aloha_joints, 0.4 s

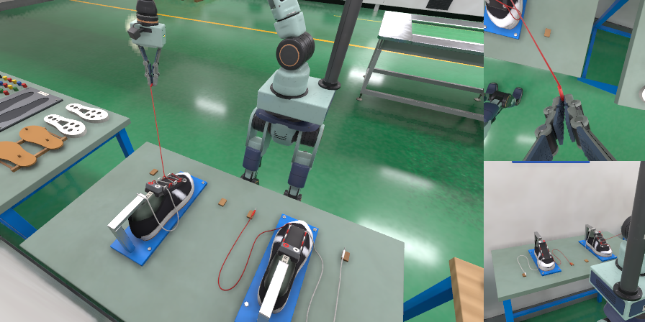R joints 97 25 45 101 -16 53 -75, 296 -438 293, 15 -8 -99, 46 -88 14, 4. Torso joints 431. Base. Camera 892 206 698, -64 -30 -71, -44 90 2
[1.693, 0.439, 0.790, 1.756, -0.286, 0.930, -1.306, 0.03, 0.431, 0.000, 0.000, 0.000]

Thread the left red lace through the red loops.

[1.684, 0.459, 0.651, 1.489, -0.253, 1.245, -1.105, 0.00, 0.431, 0.000, 0.000, 0.000]
